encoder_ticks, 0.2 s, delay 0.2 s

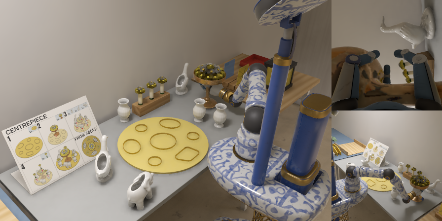R joints 61 73 15 82 120 76 68, 626 -395 143, 98 -1 20, 13 81 -57, 39, tips 0 -27 147, 25 14 147, -24 14 147. Torso joints 540. Base. Camera -475 1195 1130, 56 -64 -53, -75 -66 1
2745,2880,2220,2986,3419,2911,2818,39,0,-27,147,25,14,147,-24,14,147,540,0,0,2048

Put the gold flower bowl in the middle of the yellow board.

2751,2831,2227,3022,3423,2895,2827,41,0,-29,147,25,14,147,-25,14,147,540,0,0,2048
